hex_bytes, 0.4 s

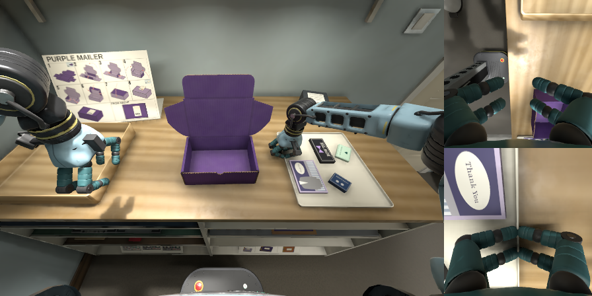R 247 516 410, 1 100 0, -100 1 1, 0, tips 19 -7 108, 19 7 108, -19 7 108, -19 -7 108. L -269 320 198, 1 100 0, 0 0 100, 36, tips 19 26 111, 19 -26 111, -19 -26 111, -19 26 111. Base. Head 0 49. Camera 511, 0 75 66, 100 0 0

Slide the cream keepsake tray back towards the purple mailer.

80187D7FE7F18057E7F4C8007818318008A38518008A685580075F84F805800801800800800AC7800800800800800800800800800800800800800800800800800
